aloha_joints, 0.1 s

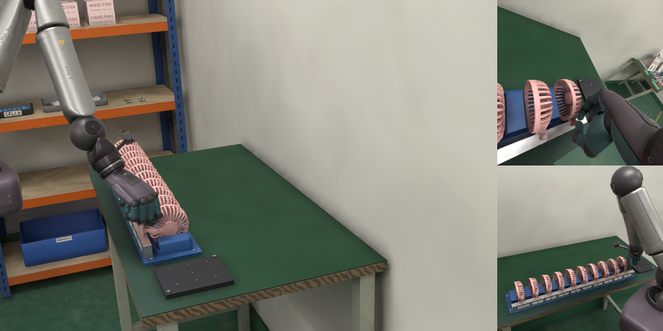R joints -7 40 -46 135 -27 -15 69, 339 -240 848, 0 5 -100, 41 -91 -5, 0, tips 17 35 106, 19 52 108, 7 43 68, -10 40 60, -21 39 56. Torso joints 676. Base. Camera -249 -1376 1408, 58 74 -32, 77 -63 -5
[-0.122, 0.700, -0.808, 2.351, -0.465, -0.262, 1.204, 0.00, 0.017, 0.035, 0.106, 0.019, 0.052, 0.108, 0.007, 0.043, 0.068, -0.010, 0.040, 0.060, -0.021, 0.039, 0.056, 0.676, 0.000, 0.000, 0.000]

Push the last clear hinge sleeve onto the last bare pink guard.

[-0.129, 0.722, -0.810, 2.351, -0.465, -0.278, 1.221, 0.00, 0.018, 0.038, 0.105, 0.020, 0.049, 0.106, 0.007, 0.043, 0.068, -0.010, 0.040, 0.060, -0.021, 0.039, 0.056, 0.677, 0.000, 0.000, 0.000]
